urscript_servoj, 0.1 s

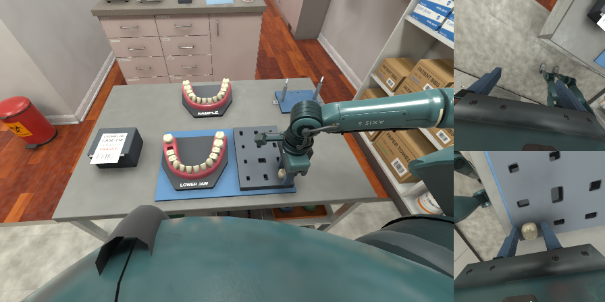R joints 72 69 -101 122 -110 71 -17, 340 -286 906, 0 0 -100, 96 -28 0, 46. L joints -3 109 7 107 110 -88 19, 366 443 1153, 0 0 -100, 0 -100 0, 110. Torso joints 487. Base. Head -20 52. Camera 100 -25 1408, 58 -21 -79, -34 -94 0
servoj([1.2641, 1.2058, -1.7566, 2.1263, -1.9241, 1.2378, -0.2995]) # right
rq_move(147) # right
servoj([-0.0485, 1.9109, 0.1168, 1.8732, 1.9136, -1.5295, 0.3252]) # left
rq_move(0) # left
set_torso([0.487])
set_base([0.000, 0.000, 0.0000])
set_head([-0.3443, 0.9030])

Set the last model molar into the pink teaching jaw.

rq_move(240) # right
